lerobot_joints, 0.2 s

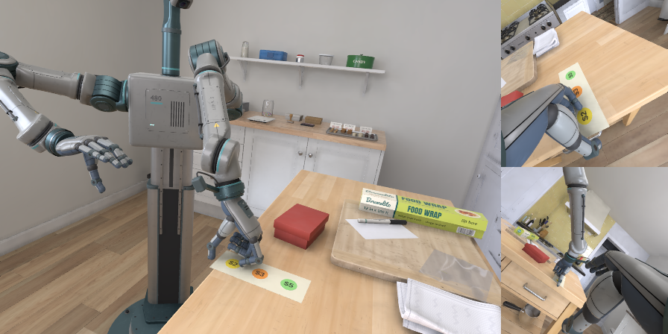R joints 133 71 31 124 52 -21 -134, 499 -82 124, 37 60 -71, 37 61 71, 93, tips 15 -10 122, 21 103 119, 4 105 123, -13 105 119, -28 102 98. L joints 126 -19 -12 78 12 -38 85, 656 179 0, 4 -29 -96, -47 -85 24, 31, tips 15 -8 123, 18 -72 102, 6 -36 87, -9 -32 78, -18 -32 70. Torso joints 800. Camera 1192 103 382, -94 17 -30, 15 98 10
{"right_j1.pos": 132.8, "right_j2.pos": 71.1, "right_j3.pos": 31.4, "right_j4.pos": 124.5, "right_j5.pos": 52.4, "right_j6.pos": -20.6, "right_j7.pos": -134.3, "right_grip.pos": 100, "right_thumb_x.pos": 14.9, "right_thumb_y.pos": -9.7, "right_thumb_z.pos": 122.0, "right_index_x.pos": 21.3, "right_index_y.pos": 103.4, "right_index_z.pos": 119.1, "right_middle_x.pos": 4.0, "right_middle_y.pos": 105.1, "right_middle_z.pos": 122.9, "right_ring_x.pos": -12.5, "right_ring_y.pos": 105.4, "right_ring_z.pos": 119.5, "right_little_x.pos": -28.4, "right_little_y.pos": 101.5, "right_little_z.pos": 98.4, "left_j1.pos": 126.3, "left_j2.pos": -19.1, "left_j3.pos": -12.1, "left_j4.pos": 78.2, "left_j5.pos": 12.3, "left_j6.pos": -38.5, "left_j7.pos": 84.7, "left_grip.pos": 33, "left_thumb_x.pos": 15.2, "left_thumb_y.pos": -8.3, "left_thumb_z.pos": 122.8, "left_index_x.pos": 17.8, "left_index_y.pos": -72.5, "left_index_z.pos": 102.2, "left_middle_x.pos": 6.0, "left_middle_y.pos": -36.3, "left_middle_z.pos": 87.0, "left_ring_x.pos": -8.8, "left_ring_y.pos": -31.9, "left_ring_z.pos": 78.3, "left_little_x.pos": -18.1, "left_little_y.pos": -32.3, "left_little_z.pos": 70.2, "t1.pos": 800.0}

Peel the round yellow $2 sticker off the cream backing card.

{"right_j1.pos": 132.5, "right_j2.pos": 70.8, "right_j3.pos": 31.6, "right_j4.pos": 124.2, "right_j5.pos": 52.6, "right_j6.pos": -20.7, "right_j7.pos": -134.2, "right_grip.pos": 100, "right_thumb_x.pos": 14.8, "right_thumb_y.pos": -9.7, "right_thumb_z.pos": 122.0, "right_index_x.pos": 21.3, "right_index_y.pos": 103.4, "right_index_z.pos": 119.1, "right_middle_x.pos": 3.9, "right_middle_y.pos": 105.1, "right_middle_z.pos": 122.9, "right_ring_x.pos": -12.6, "right_ring_y.pos": 105.3, "right_ring_z.pos": 119.5, "right_little_x.pos": -28.4, "right_little_y.pos": 101.5, "right_little_z.pos": 98.4, "left_j1.pos": 125.4, "left_j2.pos": -18.6, "left_j3.pos": -11.7, "left_j4.pos": 77.4, "left_j5.pos": 12.5, "left_j6.pos": -39.0, "left_j7.pos": 84.5, "left_grip.pos": 35, "left_thumb_x.pos": 15.3, "left_thumb_y.pos": -7.5, "left_thumb_z.pos": 123.0, "left_index_x.pos": 17.2, "left_index_y.pos": -75.5, "left_index_z.pos": 105.3, "left_middle_x.pos": 6.0, "left_middle_y.pos": -36.4, "left_middle_z.pos": 87.2, "left_ring_x.pos": -8.8, "left_ring_y.pos": -32.1, "left_ring_z.pos": 77.9, "left_little_x.pos": -18.2, "left_little_y.pos": -32.4, "left_little_z.pos": 70.0, "t1.pos": 799.6}
